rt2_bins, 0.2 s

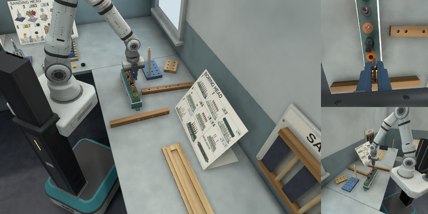R 303 -265 174, 0 0 -100, 68 -73 0, 8. Base. Camera -569 -759 1019, 64 24 -73, 39 -92 4

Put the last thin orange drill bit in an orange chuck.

0 125 131 127 128 128 128 254 128 128 128
